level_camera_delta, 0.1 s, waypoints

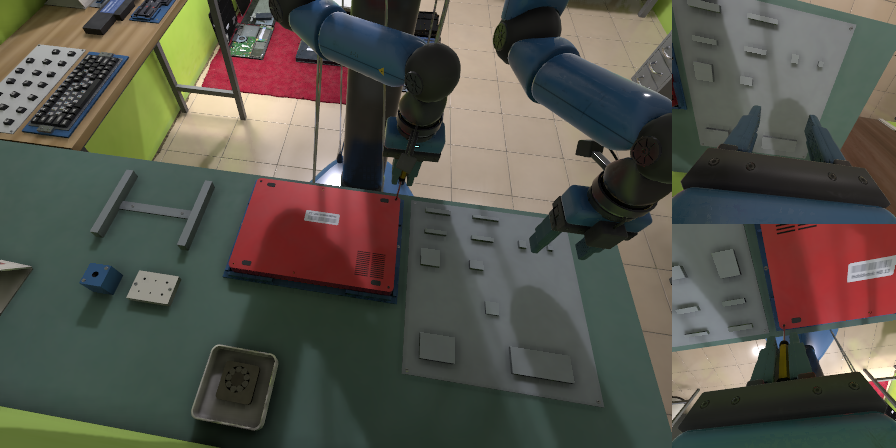R 137 531 428, 0 100 0, -99 0 13, 18. L 368 497 262, 0 100 0, 99 -1 -16, 63. Base. Camera 633, 1 86 52, 100 -2 0

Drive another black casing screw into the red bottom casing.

R500499499500447500483 L499501500501499501500 B500500500
